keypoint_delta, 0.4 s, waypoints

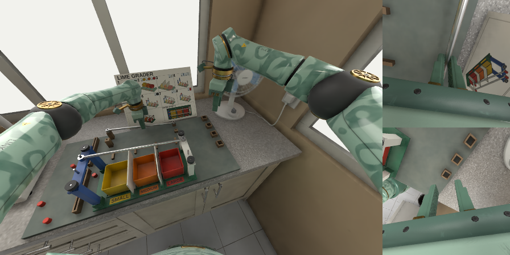R 104 300 439, 0 100 0, 42 0 91, 31. L -262 476 505, 0 100 0, -30 0 95, 9. Base. Camera 533, 0 70 72, 100 0 0

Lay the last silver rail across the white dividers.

R500500500 L504379490502499493496500510 B500500500
